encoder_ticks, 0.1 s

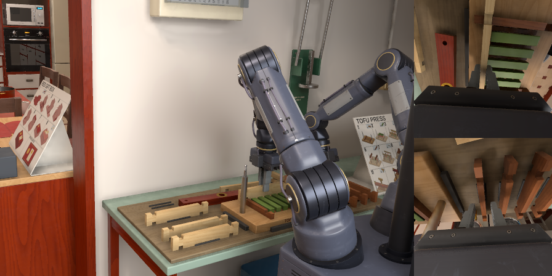R joints 6 40 5 96 -24 69 16, 413 -231 870, -38 0 -93, -1 -100 0, 32. L joints -20 49 9 91 -31 54 -41, 469 2 883, 0 -1 -100, -100 0 0, 11. Torso joints 500. Base. Camera -591 919 1402, 81 -53 -25, -53 -84 5
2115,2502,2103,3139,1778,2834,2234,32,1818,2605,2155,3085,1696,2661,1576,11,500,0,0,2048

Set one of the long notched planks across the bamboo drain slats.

2115,2502,2103,3139,1778,2834,2234,32,1819,2610,2153,3087,1693,2653,1579,0,500,0,0,2048
